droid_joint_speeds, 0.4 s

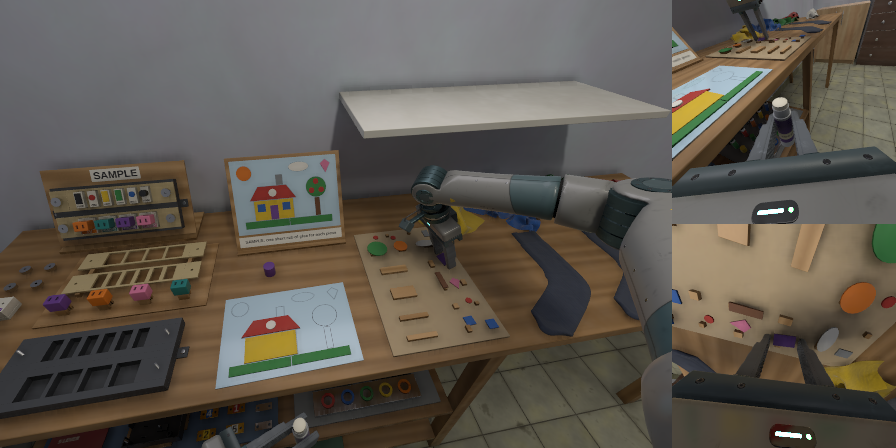R joints 83 49 -98 91 -110 92 -50, 635 -433 823, -1 -36 -93, 100 8 -4, 51. L joints 54 43 -126 141 -41 -51 -97, 320 1 775, 42 -80 -42, -88 -47 0, 27. Torso joints 670. Base. Head -12 39. Camera 139 -18 1406, 76 -16 -63, -21 -98 0

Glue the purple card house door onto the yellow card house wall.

[0.00, 0.00, 0.00, 0.01, -0.01, 0.00, 0.00, 0.73, 0.00, 0.00, 0.00, 0.00, 0.00, 0.00, 0.00, 1.00, 0.000, 0.000, 0.000, 0.000, 0.00, 0.00]
